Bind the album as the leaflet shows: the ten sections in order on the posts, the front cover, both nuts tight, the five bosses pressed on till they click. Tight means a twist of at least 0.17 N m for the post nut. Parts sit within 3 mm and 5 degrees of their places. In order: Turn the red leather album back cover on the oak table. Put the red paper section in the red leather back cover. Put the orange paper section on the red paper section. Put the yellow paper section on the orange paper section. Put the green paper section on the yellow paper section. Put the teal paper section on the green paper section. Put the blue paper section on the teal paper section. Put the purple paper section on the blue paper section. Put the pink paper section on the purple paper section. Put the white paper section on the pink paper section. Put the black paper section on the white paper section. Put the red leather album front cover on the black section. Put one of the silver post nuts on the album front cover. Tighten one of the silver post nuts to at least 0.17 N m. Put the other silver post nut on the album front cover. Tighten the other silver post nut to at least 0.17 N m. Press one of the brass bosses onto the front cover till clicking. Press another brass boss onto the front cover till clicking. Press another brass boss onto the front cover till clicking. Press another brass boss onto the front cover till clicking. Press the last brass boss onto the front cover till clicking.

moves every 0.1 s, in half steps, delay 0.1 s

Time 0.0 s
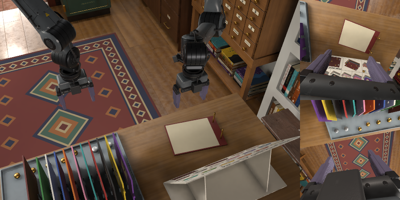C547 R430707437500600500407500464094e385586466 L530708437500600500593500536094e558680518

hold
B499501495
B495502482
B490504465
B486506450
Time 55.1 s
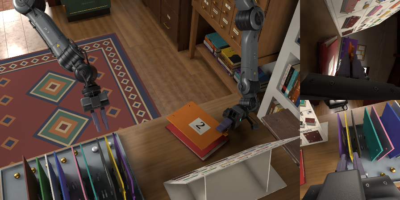C547 R452726419528564429407500463019e380654519 L562753437427499432502400500009e599682528

hold
hold
hold
R501506496 L500500500497498497500
R502516492 L500500500496498493500
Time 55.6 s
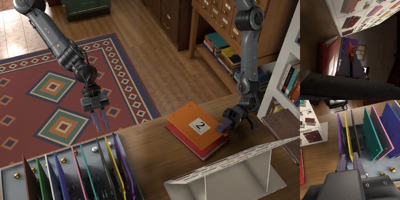C547 R452726419528564429407500463019e380654519 L562753437427499432502400500009e599682528

R506526485 L500500500496500491500
R510534478 L500500500496500491500
R513536468 L500500500497500489500
R512534464 L499500502497500489500
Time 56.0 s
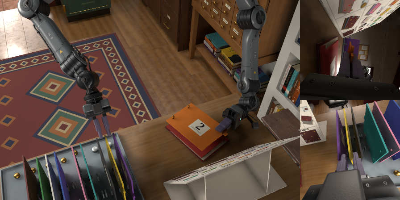C547 R454733415528564429407500463019e384658517 L562754437427502431494400504009e601681530

R513528468 L499500502497500489500
R508518479 L499502502497498489500
R503508490 L499500502496500491500
R501502496 L500500500497500495500
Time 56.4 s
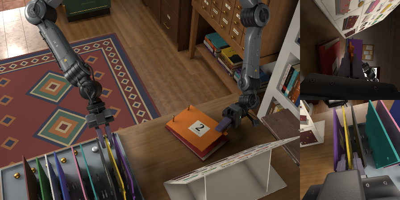C547 R456738409528564429407500463019e391662512 L562754437428507431484402507009e606680532

L500500500499500498500
R500500500
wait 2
R500500500500500500481 L500500500500500500540
L500500500500500500540
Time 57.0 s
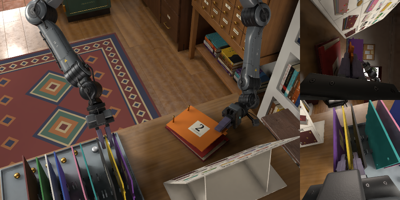C547 R456738409528564429407500463019e391662512 L562754437428508431483402507009e606680532

L500500500500500500540
L500500500500500500540
L500500500500500500533
hold
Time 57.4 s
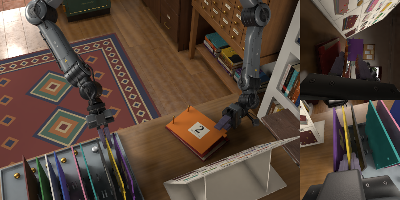C547 R456738409528564429407500463009e391662512 L562754437428508431483402507039e606680532

hold
hold
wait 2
R500494500 L505500504
R500482500 L512502510501500498500
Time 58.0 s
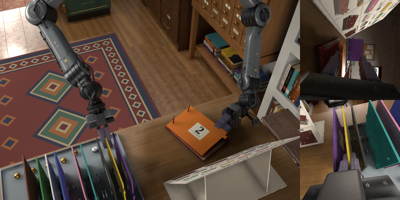C547 R456738409528564429407500463009e391662512 L562754437428508431483402507050e606680532

R500462500 L523504521504500495500
R500442500 L533506532506500493500
R501424498e473468499 L541502539506500493500
R500408500e469460498 L539492538505500495500
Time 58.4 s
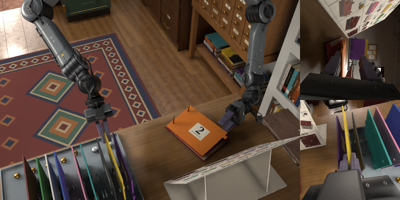C547 R456728410528565429407500464009e388659513 L567755442428513431479402504050e611678535

R501394498e469458498 L527472522505498495500
R502390499e474460495 L508444502507498498500
R507394498498498501500e479462492 L488422484511496499500
R513406499496494507500 L472410467517494499500
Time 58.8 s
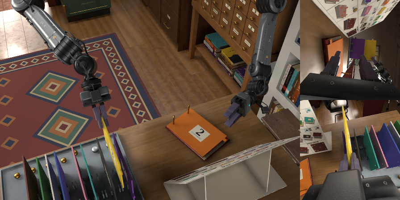C547 R456706410528565429407500463009e381650512 L571746446430518431477403498050e622671542

R526426503493486517500 L461408460521492498500
R544446506489476526500 L459408455521492498500
R557462510487468532500 L456412450524490496500
R559468510486466534500 L449418444528488495500
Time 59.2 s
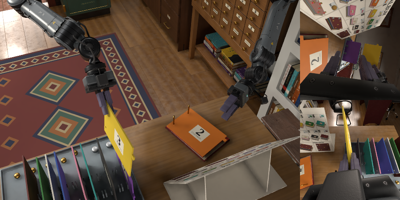C547 R465690411528565429416480449009e382645506 L562724435436533430475406478050e634657541

R560472509484468533500 L441422438532488497500e499480446
R562482509484468535500 L437426435532488497500e486488430
R564490510484466535500 L440428433532488497500
R564498510486466536500 L439428435535486495500
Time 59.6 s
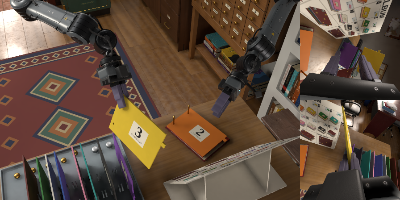C547 R477686413529564429437457436009e387644500 L550709423443548434476413457050e633655531

R562504509486466536500e536492462 L437426435535486495500
R562506507486468534500 L439426435533486495500
R554506507488472528500 L449438446530488496500
R540504505490480522500 L461454462521492498500
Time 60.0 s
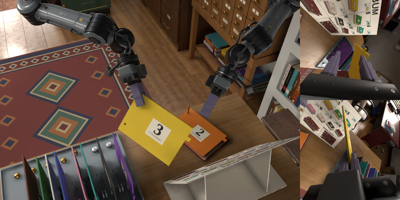C547 R490687415529564429468437429009e395643492 L537693409451565442479427435050e622653509

R524502505494488513500 L474480476513496497500
L480506482
R501500502500498500500 L478528475502500501500
L470546467
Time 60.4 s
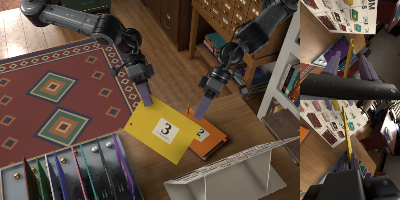C547 R495688416530565430480432429009e399643489 L530692402453571447480433428050e610650497

R500500500498500499500 L470546467
L478534475
L487520486
L496508493
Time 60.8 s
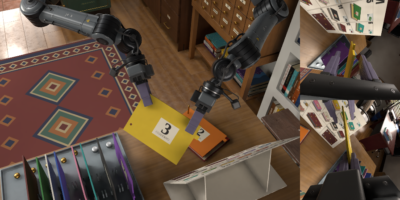C547 R495688416530564429480432430009e399643489 L526700397453571447480433428050e604652494

hold
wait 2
L500500500500500500460
L500500500500500500460
L500500500500500500460
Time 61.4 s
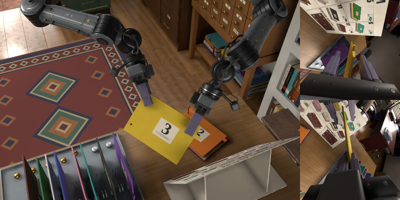C547 R495688416530564429479432430009e399643489 L525700396453571447480433428050e603653493

hold
L500500500500500500460
hold
hold
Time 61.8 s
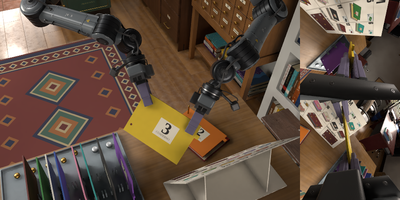C547 R495688416530564430480432429009e399643489 L525700396453571447480433428010e603653493

hold
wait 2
R501498498500500500521
hold
hold
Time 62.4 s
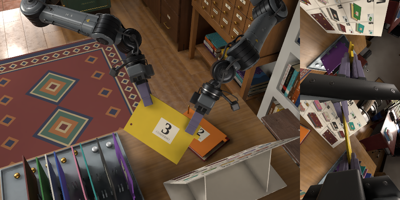C547 R495688415530565430480432429009e399643489 L525700396453571447481433428009e603653493

hold
hold
hold
R496494507
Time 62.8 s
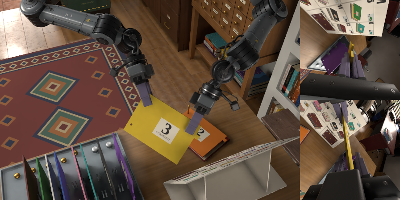C547 R495688415530565430480432429030e399643489 L525700396454571447480433428009e603653493

R492482521
R485468537
R477456552
R478454550
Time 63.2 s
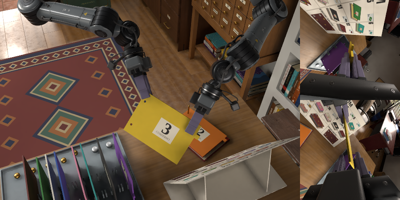C547 R492681423530564430480432429030e395641491 L525700396453571447480433428009e603653493

R483468537500502500500
R492482523e494486498 L507504506498500501500
R497492512502502501500 L517516515491502504500
R498496508 L530534527483506508500
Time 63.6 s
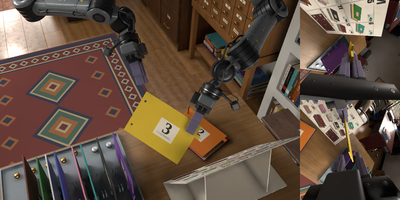C547 R489676429529565429479432429030e393638491 L527701398452569445480431431009e606654496

R500498506502500499500 L546548542476508512500
R500498506 L554556551469508514500
R500500508 L558560554465508513500
R498498508501502498500 L558560554465510515500
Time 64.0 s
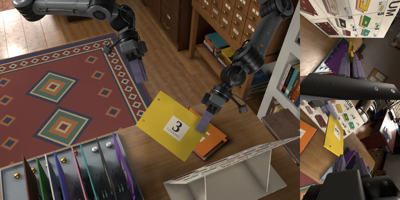C547 R489676430530565430479433429030e393638491 L536712406444554437483418445009e615660509

R498498508 L558558554467510516500
R498498506502502501500 L560560554467508514500
R498498506 L558560554467508514500
R498498506 L551558548469508514500
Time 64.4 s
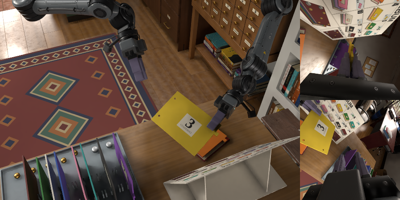C547 R489675432529566430477434428030e393638491 L549725418435531430489406469009e622665526

R498498506502500499500 L541554539474506511500
R501506511505504497500 L534552533479506509500
R506522516508508492500 L530552527481504507500
R516548525518514488500 L528552527483504508500
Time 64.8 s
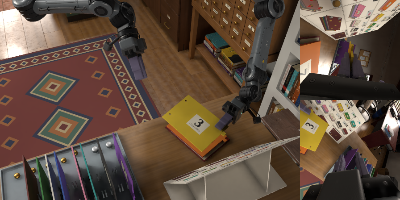C547 R489677435529567432473437427030e394639491 L559738427429510430496401489009e615673532

R523574536528522483500 L526550526485504508500
R532588542533528478500 L523542521488504507500
R533594547534530476500 L517530515491502504500
R531594546534528476500e522548517 L508518508493500502500
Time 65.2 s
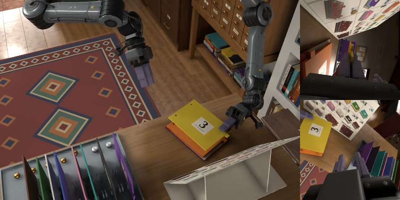C547 R494693442528576442454458422030e399646491 L564747432427501431500400498009e607678530

R531592546534528476500e519544522
R527578539531524480500
R521558529523518486500
R512534518513510491500
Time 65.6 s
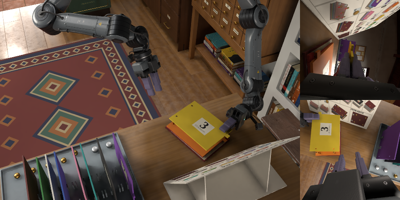C547 R501711451531584455434485427030e403657495 L565748433427499431500400501009e603680528

R504514507 L500500500
hold
R500500500500500500500
hold
R489500495500502500489 L499500504
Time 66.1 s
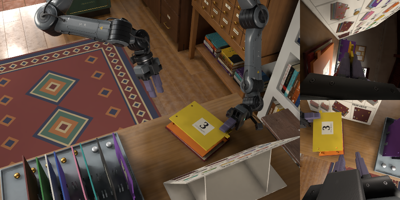C547 R502714453531585457431489428030e404659497 L564748433427499431500400501009e603680528

R469500483499504498500 L492502512
R442500469497506495500 L489504518
R414502457495508495500 L489506518501498502500
R397502446494510492500 L492504512
